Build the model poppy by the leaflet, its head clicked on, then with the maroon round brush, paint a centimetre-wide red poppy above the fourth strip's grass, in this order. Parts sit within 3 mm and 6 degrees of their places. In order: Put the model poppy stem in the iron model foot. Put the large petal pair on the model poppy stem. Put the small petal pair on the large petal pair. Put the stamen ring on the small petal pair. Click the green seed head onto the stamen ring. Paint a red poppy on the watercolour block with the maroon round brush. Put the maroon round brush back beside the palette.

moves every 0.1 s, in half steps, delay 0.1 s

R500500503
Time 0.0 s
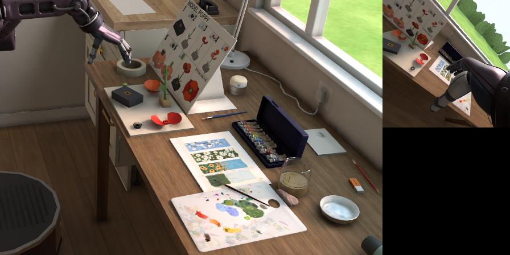C531 R460670617500600500593500537081t513490603i518589604m503590605r489590602l476588586e375632589

B500496500
B501486500
B502472499
B502460498
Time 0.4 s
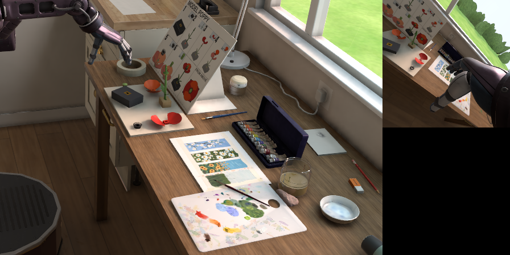C531 R461669615500600500593500537081t513490603i518589604m503590605r489590602l476588586e376632587

B502453498
B502452499
B503457499
B502467499
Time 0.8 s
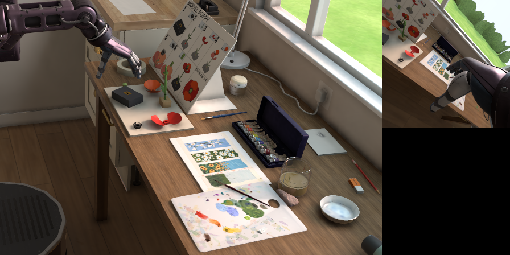C531 R469670596500600500593500537081t513490603i518589604m503590605r489590602l476588586e383632571

B501480499
hold
hold
hold
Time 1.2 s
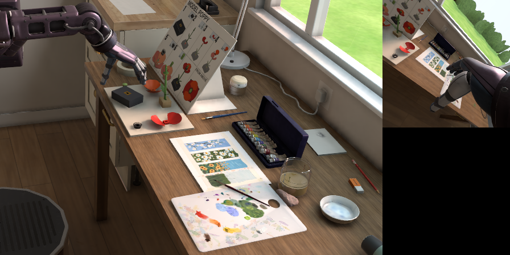C531 R472670589500600500593500536081t513490603i518589604m503590605r489590602l476588586e387632562

hold
hold
hold
hold
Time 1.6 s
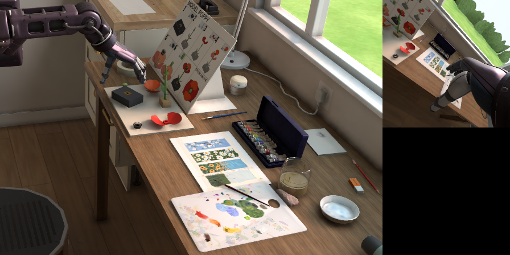C531 R471670590500600500593500537081t513490603i518589604m503590605r489590602l476588586e387632562

hold
hold
Ri499500500m500490501r500495501l500499500
Ri497500500m500463490r500472498l501485506
Ri496500500m501451469r501448478l504459500
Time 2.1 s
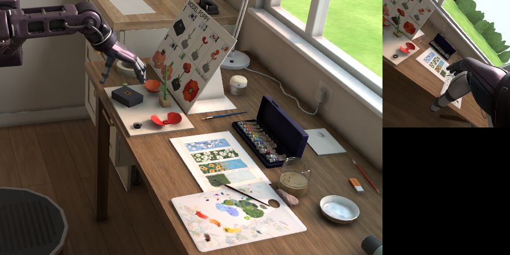C531 R471670590500600500593500537081t513490603i518589604m503589605r489590602l476588586e387632562

Ri496500500m502463462r502454460l506448479
Rm501484471r501475459l504464462
Rm501496488r501494475l501487466
Rm500498494r500499493l500500484
